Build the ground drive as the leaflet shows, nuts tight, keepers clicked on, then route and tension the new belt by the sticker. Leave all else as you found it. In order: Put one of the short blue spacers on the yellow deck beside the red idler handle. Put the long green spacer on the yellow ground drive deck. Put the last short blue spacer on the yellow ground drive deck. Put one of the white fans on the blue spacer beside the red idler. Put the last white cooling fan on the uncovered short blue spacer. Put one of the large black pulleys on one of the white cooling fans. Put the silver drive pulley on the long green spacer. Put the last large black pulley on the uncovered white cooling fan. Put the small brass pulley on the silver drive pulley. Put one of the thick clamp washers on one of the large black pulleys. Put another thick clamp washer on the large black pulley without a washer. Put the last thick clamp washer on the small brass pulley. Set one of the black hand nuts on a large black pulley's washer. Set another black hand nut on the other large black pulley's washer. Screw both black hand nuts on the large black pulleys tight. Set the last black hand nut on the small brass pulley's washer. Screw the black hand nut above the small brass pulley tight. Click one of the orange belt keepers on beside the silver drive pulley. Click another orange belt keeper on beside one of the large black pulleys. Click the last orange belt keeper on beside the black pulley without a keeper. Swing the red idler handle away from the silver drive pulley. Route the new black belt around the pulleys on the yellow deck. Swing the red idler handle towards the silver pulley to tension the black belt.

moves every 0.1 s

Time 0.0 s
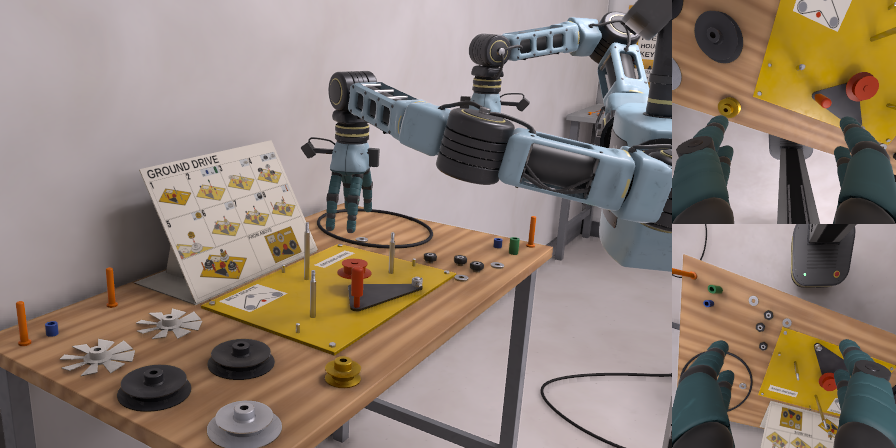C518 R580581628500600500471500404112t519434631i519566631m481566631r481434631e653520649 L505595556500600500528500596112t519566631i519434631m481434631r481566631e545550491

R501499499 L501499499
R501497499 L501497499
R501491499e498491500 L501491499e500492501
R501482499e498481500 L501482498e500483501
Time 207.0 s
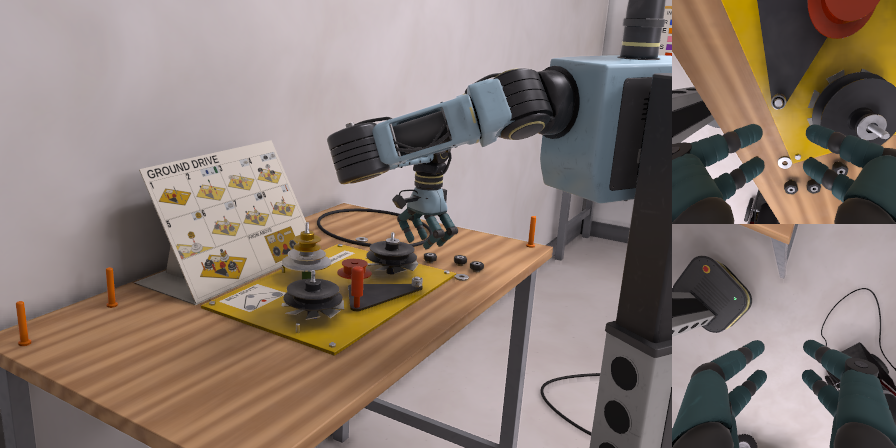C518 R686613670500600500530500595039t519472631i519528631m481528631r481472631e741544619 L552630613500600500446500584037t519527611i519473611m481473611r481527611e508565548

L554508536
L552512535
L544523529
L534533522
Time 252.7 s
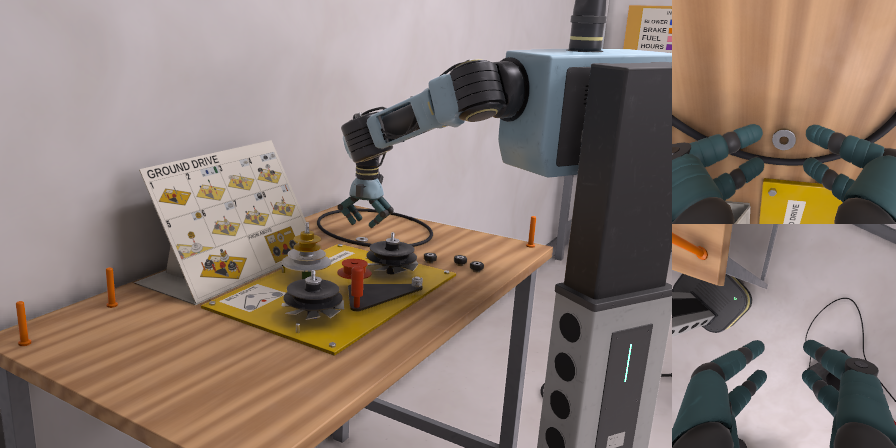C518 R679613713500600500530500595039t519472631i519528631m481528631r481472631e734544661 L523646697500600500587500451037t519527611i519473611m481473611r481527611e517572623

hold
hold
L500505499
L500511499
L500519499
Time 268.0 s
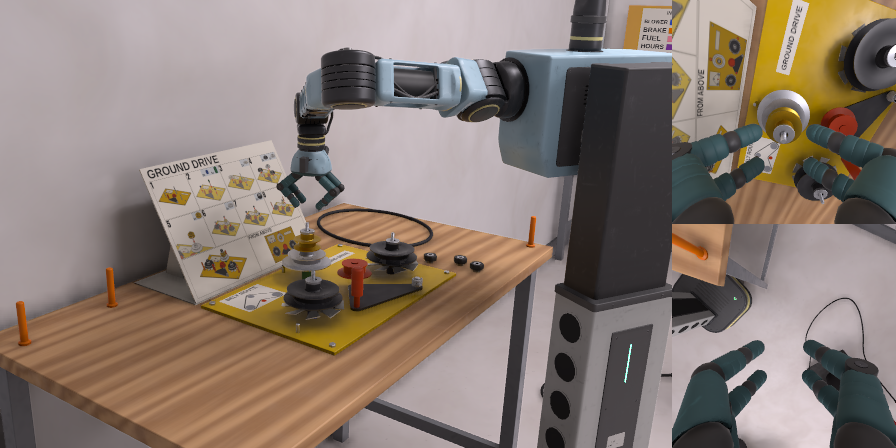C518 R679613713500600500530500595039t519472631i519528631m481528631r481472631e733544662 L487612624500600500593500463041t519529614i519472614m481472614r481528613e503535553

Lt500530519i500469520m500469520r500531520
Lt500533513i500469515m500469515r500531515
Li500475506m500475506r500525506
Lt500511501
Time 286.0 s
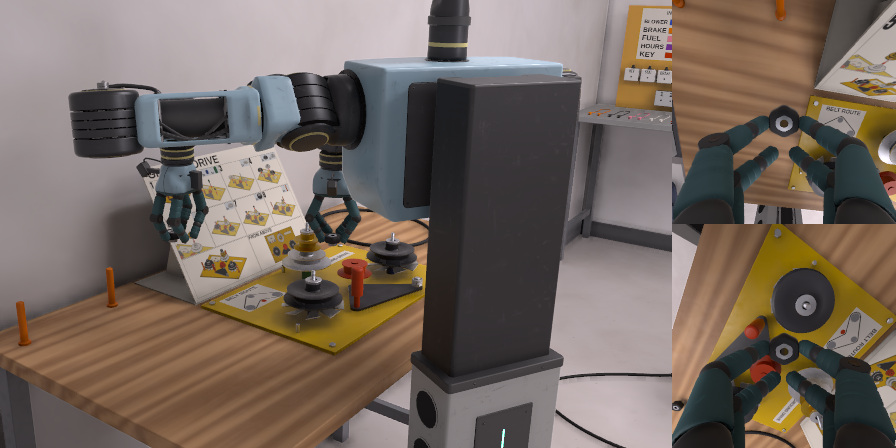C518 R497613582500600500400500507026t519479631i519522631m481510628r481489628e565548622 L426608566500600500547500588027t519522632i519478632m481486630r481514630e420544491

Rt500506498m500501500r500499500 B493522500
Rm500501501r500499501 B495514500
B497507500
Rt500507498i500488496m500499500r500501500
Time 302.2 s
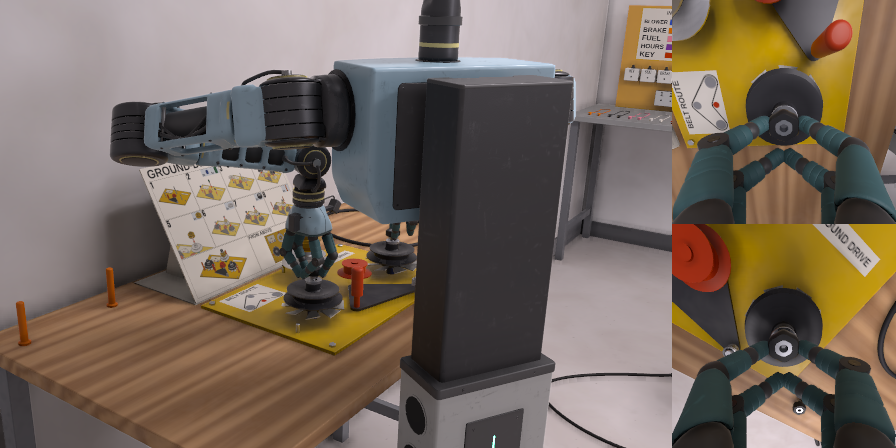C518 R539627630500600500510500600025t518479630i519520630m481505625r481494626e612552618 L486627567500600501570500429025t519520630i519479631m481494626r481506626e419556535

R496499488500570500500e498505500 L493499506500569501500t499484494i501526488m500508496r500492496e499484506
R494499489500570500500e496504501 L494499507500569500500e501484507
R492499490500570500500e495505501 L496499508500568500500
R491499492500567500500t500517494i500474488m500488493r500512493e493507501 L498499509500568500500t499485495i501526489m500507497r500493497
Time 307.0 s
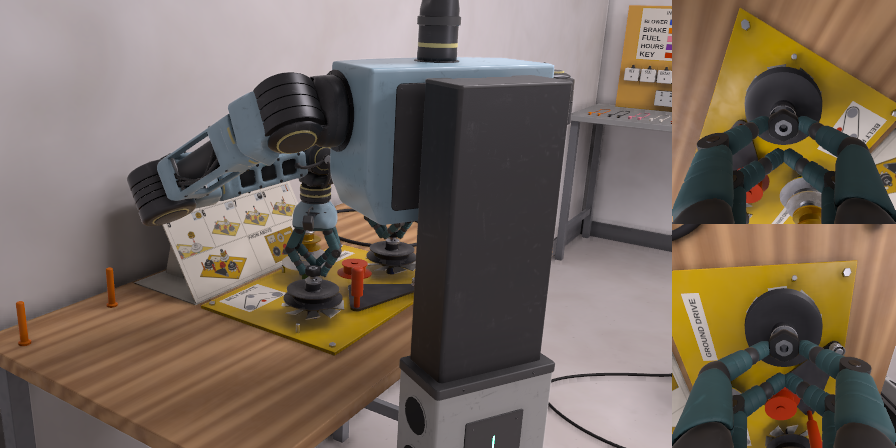C518 R530627627500600500577499436024t518480630i519521630m481506625r481496625e603547622 L490627574500600500402500518025t519520630i519479631m481494625r481506625e427579531

R498499503500531500500i500462479m500479488r500520488 L506499498500531500500i500530486m500512494r500488494
R497499506501548500500 L508499496500549500500i500529486m500511494r500489494
R497499508501561500500t501525489i500465481m500482489r500518489e495501501 L510499494500560501500t499486495i500521491m500504498r500496498
R499499509501568500500t501522491i500468484m500484491r500516491 L510499492500567501500t499487496i500521492m500503499r500497499e497485513
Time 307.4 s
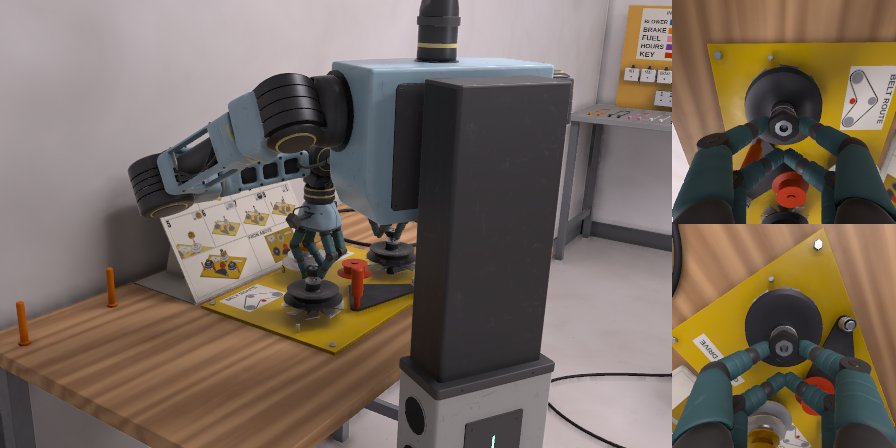C518 R529627629500600500531500405024t518480630i519521630m481506626r481496625e602548622 L492627573500600501427499569025t519520630i519479631m481494626r481506626e427577534

R501499510500571500500t501521492i500470486m500487493r500513493 L508499490500570501500t500485495i500522491m500505498r500495498
R503499510500571500500t501520493i500472487m500488494r500512494 L506499489500571500500t500483494i500524489m500507496r500493496
R505499509500571500500t500519493i500473488m500489494r500511494 L504499488500571500500t500484494i500524490
R508499508501571500500t500518494i500475489m500490495r500510495 L502499487499570500500i500523491m500506497r500494497
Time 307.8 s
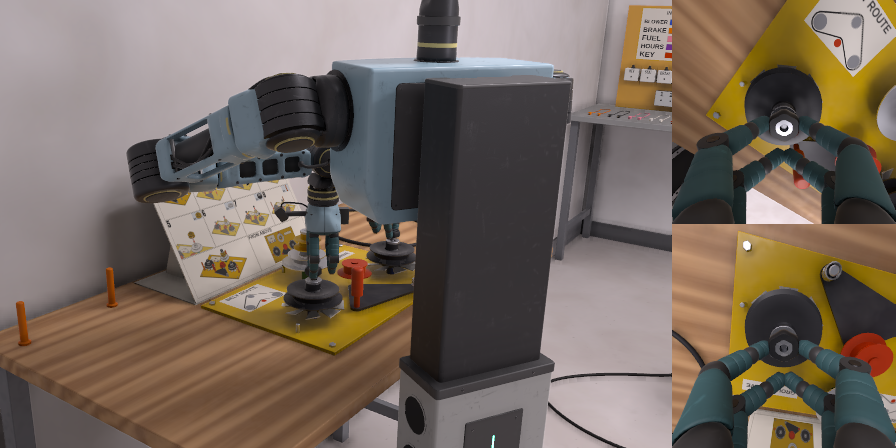C518 R529627633500600500451500413025t518480631i519521630m481506626r481495626e602549622 L493627570500600501502499600025t519521631i519479631m481494626r481506626e425572536

R509499507501572500500t500517494i500476490m500492496r500508496e507504498 L500499487499570500500i500522491
R511499505500572500500t501516495i500477491m500493497r500507497e508503498 L497499488500571501500
R512499503500572500500t501515495i500479492m500494497r500506497e509501498 L495499488500571500500
R512499500500571500500m500495497r500505497e509501498 L493499490500571500500
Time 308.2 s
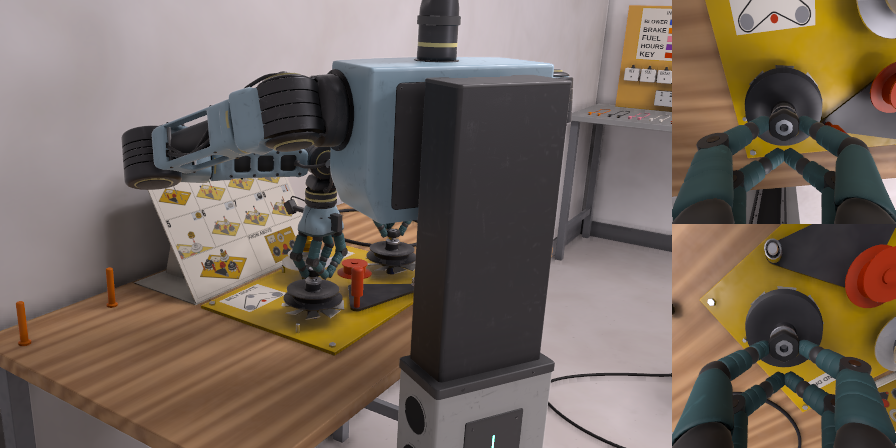C518 R533627636500600500402500478025t518479631i519521631m481507627r481495626e605550621 L492627567500600501576500565025t519521631i519479631m481494626r481506626e423566536

R512499497500571500500t500514496i500480493m500496498r500504498e511503497 L492499491500570500500
R512499495500571500500t500513496i500482493m500497498e510503497 L491499493500571501500
R511500493500571500500r500503499e510502497 L489499495500571501500i500524490
R509500491500571500500t500512496i500482494m500498499r500502499 L489499498499571501500
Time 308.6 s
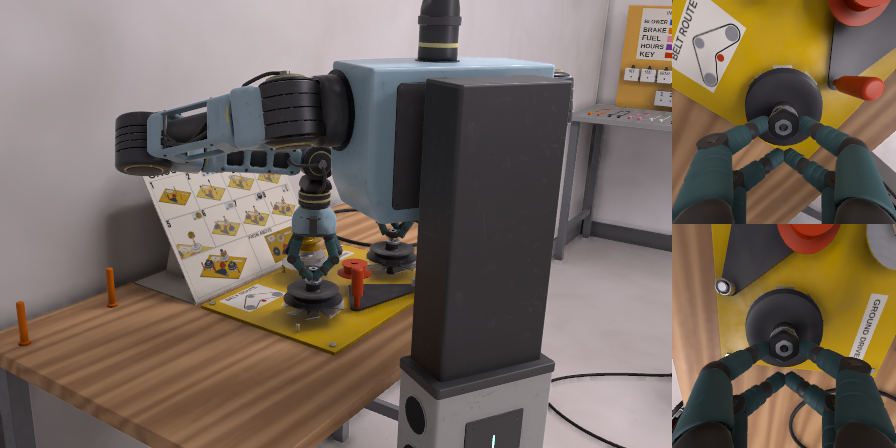C518 R536627635500600500413500549026t518479631i519521631m481507627r481495626e608550620 L489627566500600501600500497025t519520630i519479631m481494626r481506626e420560535

R508499489500571500500i500483494 L489499500499570500500m500507496r500493496
R505499488500571500500 L490499502499570500500
R503500487500571500500 L491499504500571500500i500526489
R501500487500571500500e502504499 L492499506500571500500e499484504
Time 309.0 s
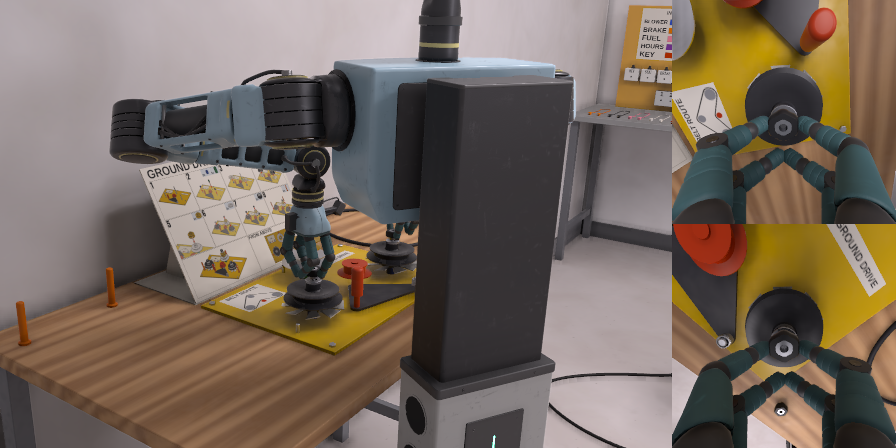C518 R539627632500600500478500598026t518479631i519521631m481508627r481494626e611552618 L486627567500600500565500424025t519520630i519478631m481494626r481506625e419555535

R499499487500570500500e500503500 L494499508500571500500e501484507
R496499488500570500500e497504500 L496499509500571500500e502485510
R494500489500571500500e496507500 L498499510500571500500
R492500491500571500500e493507501 L501499510500571500500
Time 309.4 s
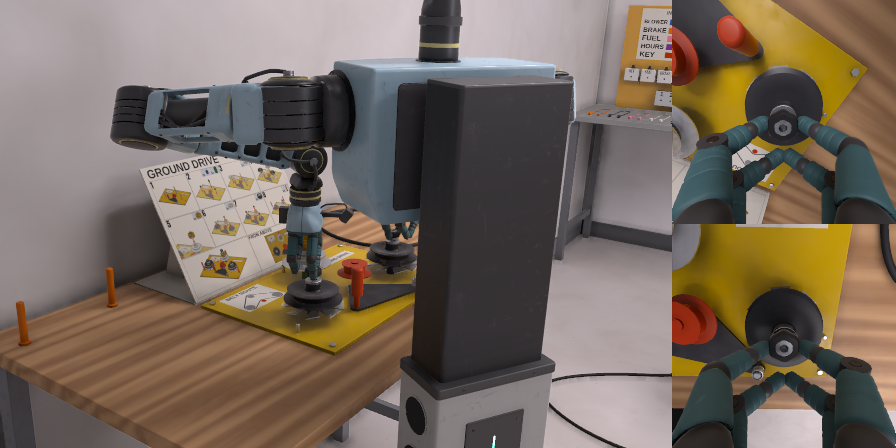C518 R538627627500600500566500575026t518479631i519521631m481508627r481494626e611553618 L485627571500600500477500403025t519520630i519478631m481494626r481506625e419550538

R491500493500567500500t501509498i500487496r500502500e493507501 L503499509500567501500t500488496i500521492m500506497r500494497
R493500495500549500500t500503499i500496499m500499500r500501500e495505501 L503499506500549501500t500496499i500507498m500502499r500498499
R496499497500529500500t500499500i500501500m500501500r500499500e496502501 L501499504500529500500t500501500i500499500m500499500r500501500
Rt500497500i500503500m500503500r500497500 Lt500503500i500497500m500497500r500503500
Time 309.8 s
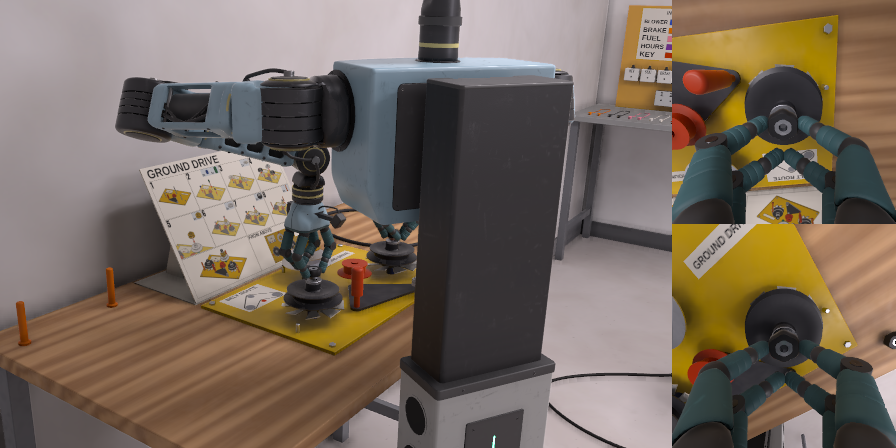C518 R535627626500600500595500531029t518478631i519523631m481508627r481493627e610555619 L486627573500600500430500429029t519521631i519477631m481493626r481507626e421547542

Rt500495500i500505500m500505500r500495500 L500499500t500505500i500495500m500495501r500505501
R500500499500501500500t500493500i500507500m500513503r500485503 Lt500507500i500494500m500486503r500513503
Rt501496500i500503500m500514503r500484503 Lt500504500i500496500m500485504r500515504
Rt501499500m500513503r500486503 Li500499500m500486504r500513504
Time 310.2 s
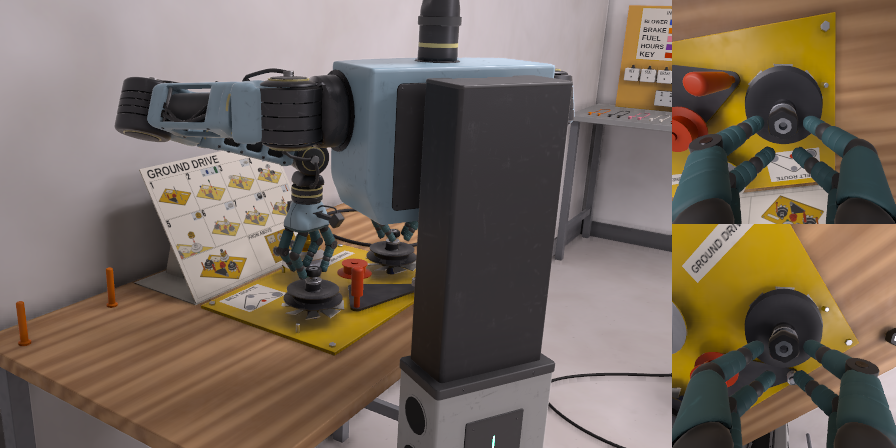C518 R535627626500600500596500529040t518472631i519528631m481520629r481480629e609555619 L486627573500600500428500430040t519527631i519471631m481481629r481519629e421547541

Ri500499500r500491502 Li500501500r500509503
R501499500500492500500t500501500m500505501 L500500498500492500500m500495501
R504499501500477500500r500497501 L498500496500477500500m500497501r500503501
R506499503500459500500 L497500493500459500500i500501500r500502500
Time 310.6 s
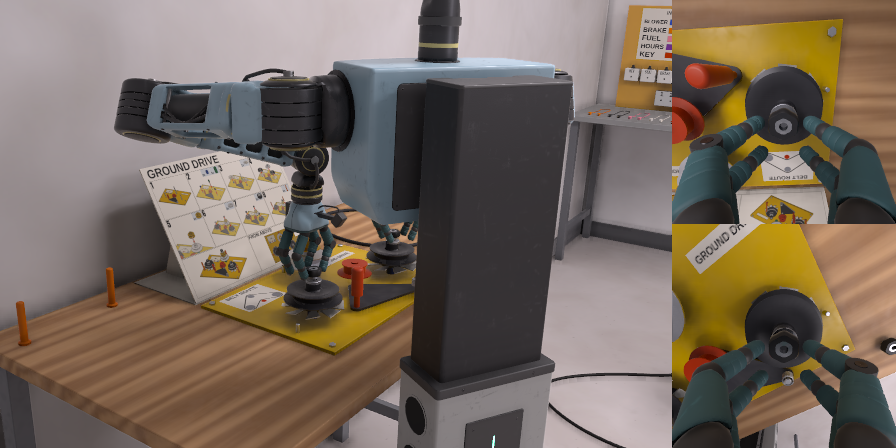C518 R536627626500600500590500543039t519473631i519527631m481526631r481474631e610555619 L485627573500600500440500420039t519527631i519472631m481474631r481526631e420548541

R508499505500443500500 L496500491500443500500
R507499507500434500500e504493500 L497500489500434500500m500499500
R506500508500429500500e501492501 L499500488500429500500
R504500509500427500500e501493501 L502500487500428500500
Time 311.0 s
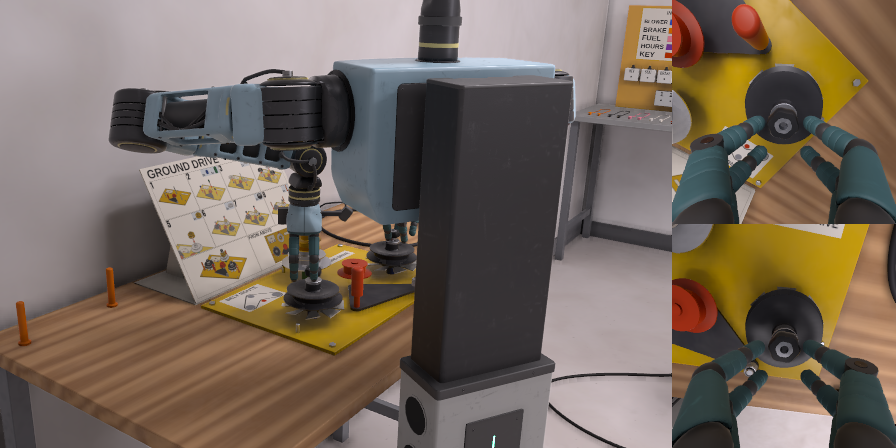C518 R538627628500600500545500589038t519473631i519527631m481526631r481473631e611553618 L484627570500600500502500400038t519527631i519473631m481473631r481527631e419551537

R502500511500427500500e497494502 L504500488500427500500
R500499511500427500500 L506499489501427500500
R497499510500427500500 L508499491501427500500
R495499509500427500500 L510500493500427500500
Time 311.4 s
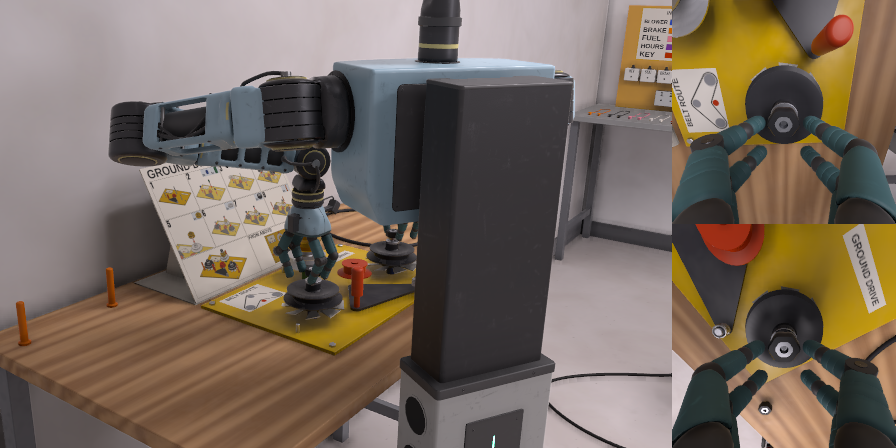C518 R538627633500600500451500587038t519473631i519527631m481526631r481473631e611551619 L486627566500600501584500445038t519527631i519473631m481473631r481527631e418556534

R492500507500427500500e488496504 L512500495500427500500
R491500506500427500500e488495504 L512500498500427500500
R490499504500427500500e487496504 L512500500500427500500
R489499501500427500500e489499503 L511500502501427500500
